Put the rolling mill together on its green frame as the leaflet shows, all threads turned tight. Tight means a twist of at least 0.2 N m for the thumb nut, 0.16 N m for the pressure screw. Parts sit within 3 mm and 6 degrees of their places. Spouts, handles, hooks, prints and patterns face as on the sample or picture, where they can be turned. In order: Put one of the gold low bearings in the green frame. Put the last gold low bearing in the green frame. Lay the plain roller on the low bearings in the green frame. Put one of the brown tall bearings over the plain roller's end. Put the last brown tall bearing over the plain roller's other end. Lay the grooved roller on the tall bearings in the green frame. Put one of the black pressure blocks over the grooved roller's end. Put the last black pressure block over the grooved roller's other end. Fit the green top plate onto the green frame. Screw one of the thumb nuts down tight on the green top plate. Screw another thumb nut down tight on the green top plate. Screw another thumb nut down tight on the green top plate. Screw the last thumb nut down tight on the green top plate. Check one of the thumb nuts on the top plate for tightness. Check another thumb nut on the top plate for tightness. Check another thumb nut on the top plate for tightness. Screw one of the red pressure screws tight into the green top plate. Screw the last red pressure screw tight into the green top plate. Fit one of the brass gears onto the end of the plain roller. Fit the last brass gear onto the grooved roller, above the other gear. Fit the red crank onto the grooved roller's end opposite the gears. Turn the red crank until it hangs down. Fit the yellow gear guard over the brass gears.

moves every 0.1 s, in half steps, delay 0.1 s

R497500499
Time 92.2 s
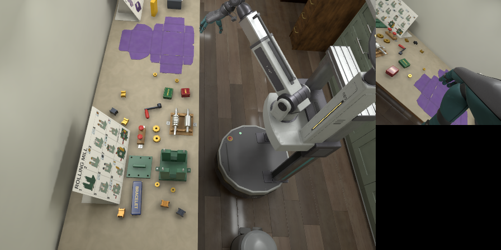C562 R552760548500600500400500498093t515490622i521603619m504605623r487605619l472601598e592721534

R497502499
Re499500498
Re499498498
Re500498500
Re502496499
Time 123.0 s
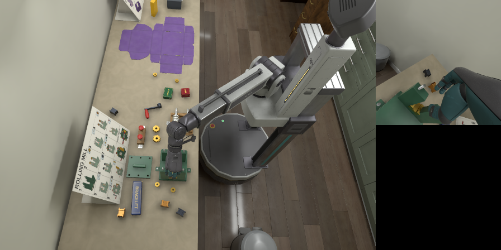C562 R502796351487599500508501400034t515522622i521572623m504572623r488572619l472574608e522749394

R499480503
hold
hold
hold
Rt500499500i500502500
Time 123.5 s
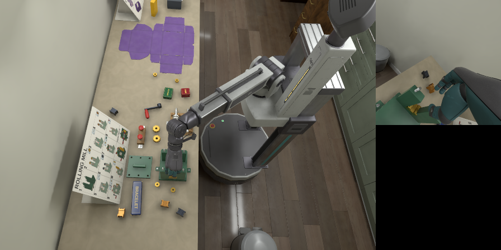C562 R502792351488599500508501400034t515523622i521572623m504572623r488572619l472574608e522745394

Rt500493502i500510500m500506501r500496499l500499500
Rt500481502i501521499m501516502r501484494l503488499
Rt500476501i502526497m502526501r502467477l507470489
Rt500475498i502521495m502526498r503467466l508465474
Rr502479472l505474468
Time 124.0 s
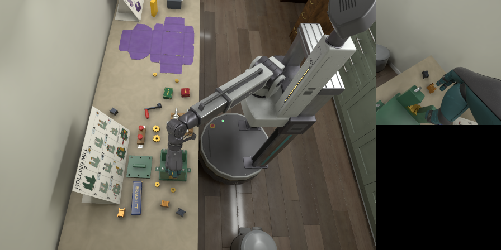C562 R502792351488599500508501400069t515506624i522592622m505588625r489554611l476560606e522745394

Rl504488477
Rm500503500l502497489
Rr501499497l502499495
R497484503t500504500i500497501m500495500r501498494l501499496
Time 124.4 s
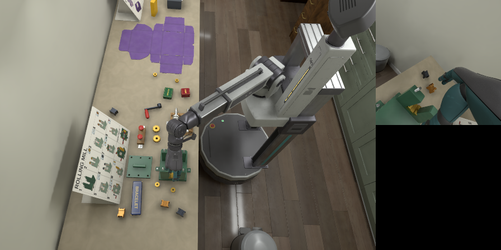C562 R502792351488599500508501400093t515490622i523603619m506605623r491533584l481533575e522745394

R497456503t500507500i500494502m500491500
R498452501t500510500i500491503m500489500
R498472501t500511500i500490503m500489500
Rt500511500i500490502m500489500
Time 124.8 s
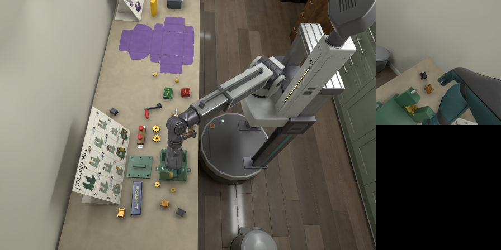C562 R502786351487599500508501400085t515497622i523597621m506597623r492531579l482532571e522739394

Rt500511500i500489501m500490500
Rt500503500i500498500m500499500
Rt500496500i501500500m500499500
Rt500498500i500498500m500498500 B494498500
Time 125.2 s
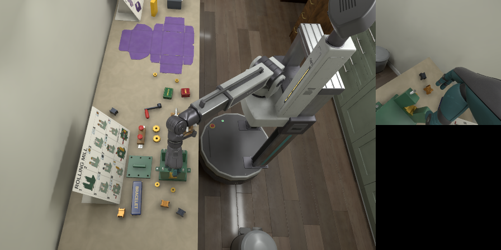C562 R502785351488599500508501400061t515509622i523586623m506586623r492531579l482532571e522738394

Rt500502500i500496500 B481494500
Rt500504500 B467489500
Rt500505500 B456486500
Rt500506499i500496500m500496499r500500499l500500499 B448483500
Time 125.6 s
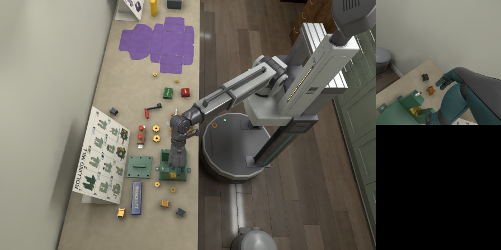C562 R508785354488599500508501400060t515508622i524584623m506584623r492531579l482532571e529738397

Rt499500500i500499500m500499500l501500500 B443482500
Rt499500500 B442482500
R501498502t500499500i500502500l500500501 B447483500
B455485500
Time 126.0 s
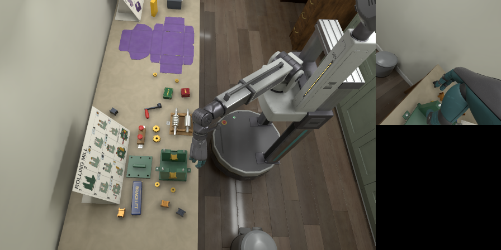C562 R532785362488599500508501400056t515511622i524582623m506582623r492531578l482532570e552738404

B466489500
B479494500
hold
hold
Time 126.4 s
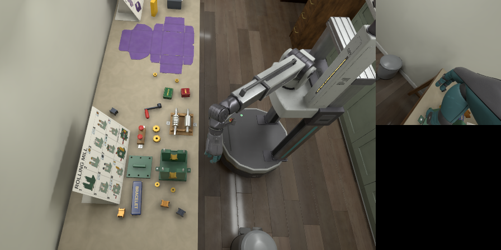C562 R547785367487599500507501400056t515512622i524583623m506583623r492531578l482532570e566739409

hold
hold
hold
hold
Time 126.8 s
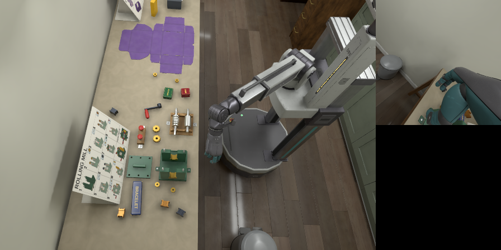C562 R547785367488599500508501400056t515512622i524583623m506583623r492531578l482532571e567738410

hold
R494502513500506500500
R489506525499514498500
R481512540499524498500
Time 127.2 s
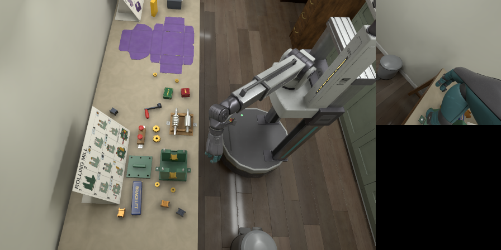C562 R547785368488599500506501400056t515512622i524583623m506583623r492531578l482532571e567739410

R477518552499534498500
R473520559499538498500
R473520559501538497500
R472520562501538497500
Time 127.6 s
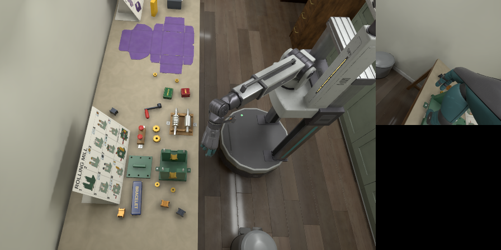C562 R543788378490599502484501401056t515512622i524583623m506583623r492531578l482532571e569742419

R474520561499538498500
R474520561499540498500
R473520559499540498500
R473522559499538498500
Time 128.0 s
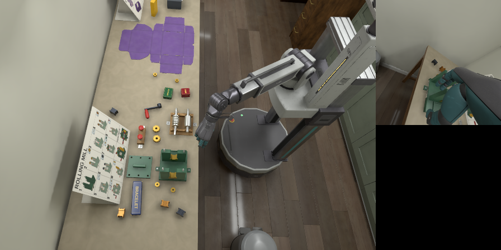C562 R538793390493600505457501410056t515512622i524583623m506583623r492531578l482532571e571745428

R474522561499538498500
R474522561499538498500
R473522559499538498500
R473524559497538499500
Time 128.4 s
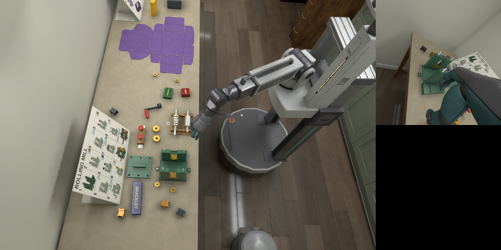C562 R533798403496600505433501426056t515512622i524583623m506583623r492531578l482532571e573749436

R473524559497540499500
R473524559499540498500
R475526559499538498500
R475530559497538499500
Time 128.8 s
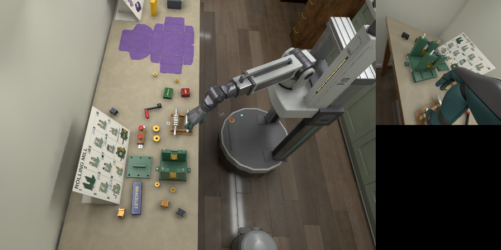C562 R528803415499600504415501448056t515512622i524583623m506583623r492531578l482532571e573754442

R474530557498538501500
R476534554500538500500
R479540551499538498500
R481546544497538499500
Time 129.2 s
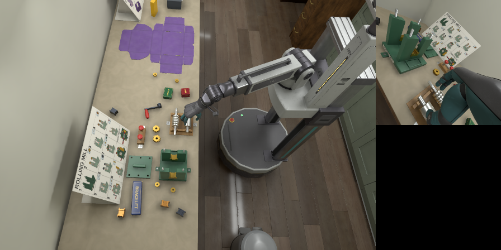C562 R523809427500600502403501474056t515512622i524583623m506583623r492531578l482532571e572759447

R484548535498536501500
R489540523500528500500
R494528513500520500500
R498516507
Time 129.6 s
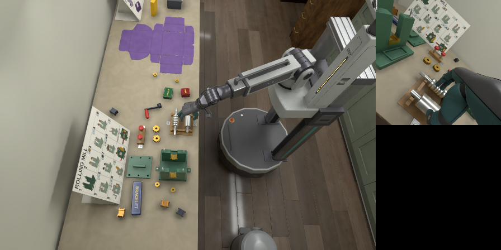C562 R520819434501600500400501499056t515512622i524583623m506583623r492531578l482532571e570767448

hold
R499500503500500500500
R498498501
hold
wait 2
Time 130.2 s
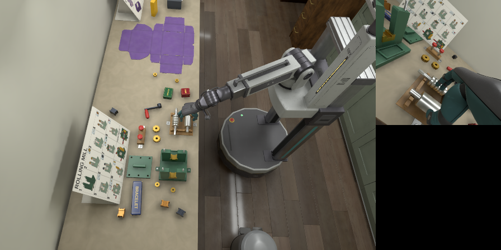C562 R520821435501600500400501503056t515512622i524583623m506583623r492531578l482532571e570768447

R499508503
R499520503500502500500
R499536503501502502500
R501546502t500501500i500497500m500498500
R501548502t500504500i500495500m500496500
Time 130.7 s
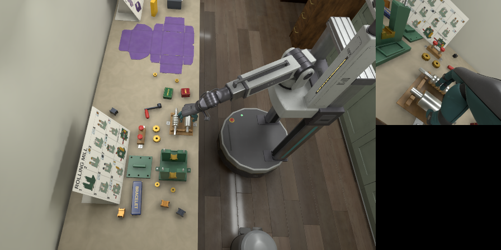C562 R520825435500600501400500504056t515512622i524583623m506583623r492531578l482532571e570772447

R498544501i500496500
R498530501t500501500i500499500m500499500
R499518503t500508499i500496500m500495499r500500498l501500499
Rt500499500i500499500m500499500r499500500l501500500
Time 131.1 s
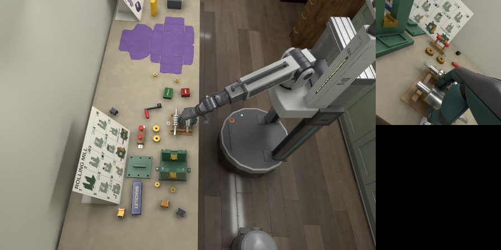C562 R520834435500600501400500504049t515515622i524579623m506579623r492531578l482532571e571779447

Rt500499500
Rt500507499i500495500m500496499r500500498l501500499
Rt500499500i500499500m500499500r501500500l500501501
Rt500501500i500496500m500496500
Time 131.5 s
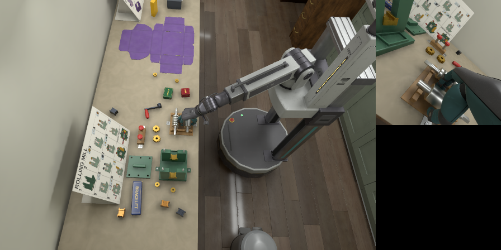C562 R520835435500600501400500504044t515518621i524576623m506577623r491531578l482532570e571780447

Rt500496501i500495500m500496501r500500501
Ri500495500
Ri500495500m500495500
Ri500495500m500494500
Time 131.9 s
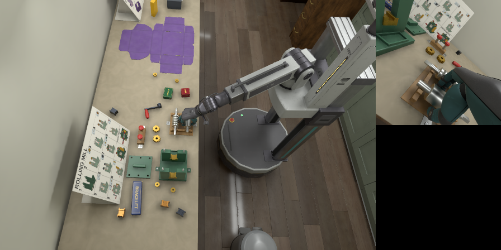C562 R520835435500600501400500504040t515517622i524571623m506572623r492531578l481533571e571780447

Ri500499500m500494500
Rt500506499i500497499m500498499r500500499l501500500
Rt501521495i499490498m500491496r500499497l501499498
Rt503534489i498482496m500484493r500499496l501499496
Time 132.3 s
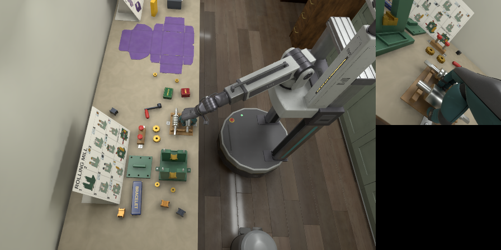C562 R520835435500600501400500504037t515517622i524569623m506568624r492531578l482533571e570780447

Rt504538485i497479494m499481491r500499496l502499496
Rr500499496l502500496
R499494503t505539483i497478493m499480491r500499496l502500496
R499486503r500499496l501499496
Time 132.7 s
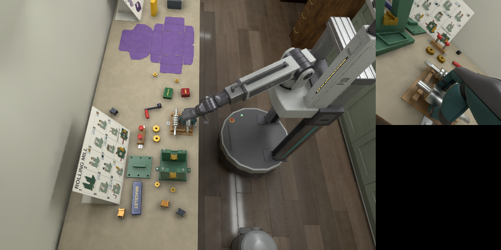C562 R520835435500600501400500504030t515521622i523566623m505566622r492530574l483531566e571780447

R499474503r500499496l501499496
R501462502r500499496l500499496
R501462502r500499496
R498466501r500499496l500500497
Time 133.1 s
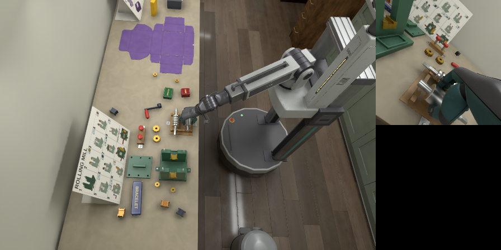C562 R520831435500600500400500504030t515521622i523566623m506566622r492529570l484530561e571777447

R498478501r500500496
hold
hold
Ri498479494r500500497
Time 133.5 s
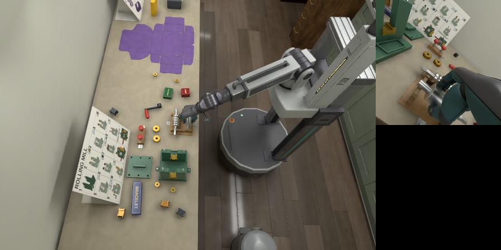C562 R520827435500600500400500504030t515521622i523566623m506566622r492528566l483530557e571774447

R499492503
R497480499
R498462494502500499500
R494436483
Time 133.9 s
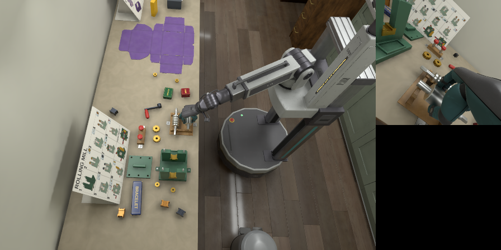C562 R520826434500600500400500504029t515521622i525565623m506566622r492528564l483530557e571773447

R490416470502500499500
R488408456502500499500
R484410444504500499500
R480414433
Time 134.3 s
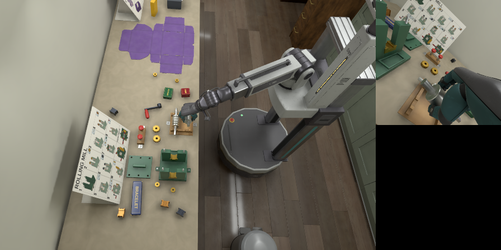C562 R518811428500600502400500504027t515522622i524563623m506565622r492528564l483530557e569761441

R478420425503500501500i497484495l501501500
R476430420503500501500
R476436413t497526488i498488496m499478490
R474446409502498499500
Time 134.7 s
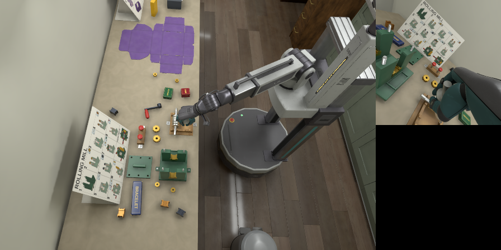C562 R514795412500600504400500504007t522536618i523554620m506562621r492529563l483531556e563747426

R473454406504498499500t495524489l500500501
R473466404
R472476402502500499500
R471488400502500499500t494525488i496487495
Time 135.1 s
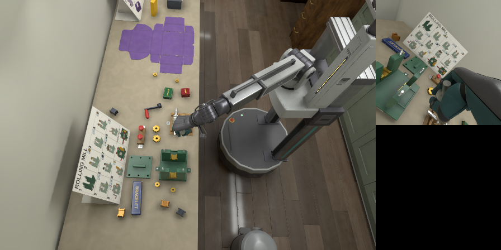C562 R508786392500600506400500504007t521535618i525555621m504559622r492529562l482531555e556739407

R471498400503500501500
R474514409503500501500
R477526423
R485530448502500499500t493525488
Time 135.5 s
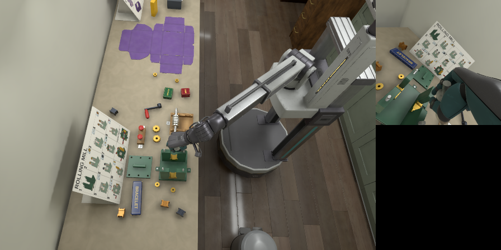C562 R502787371500600507400500504007t521535619i524555621m504559622r492529562l482531556e549740386

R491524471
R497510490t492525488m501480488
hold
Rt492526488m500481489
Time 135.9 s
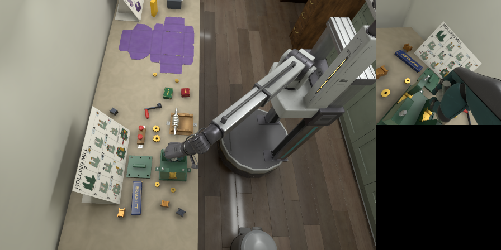C562 R499793363500600508400500504008t520534619i524554621m505559622r492529562l482531556e546745378

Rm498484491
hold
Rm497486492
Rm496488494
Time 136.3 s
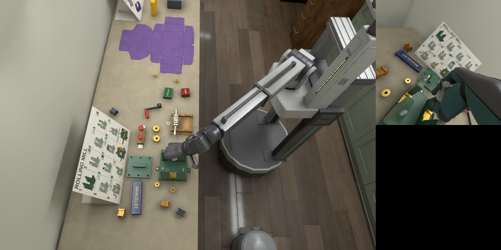C562 R499793363500600508400500504007t519533619i524554621m509556621r492529563l482531556e546745379

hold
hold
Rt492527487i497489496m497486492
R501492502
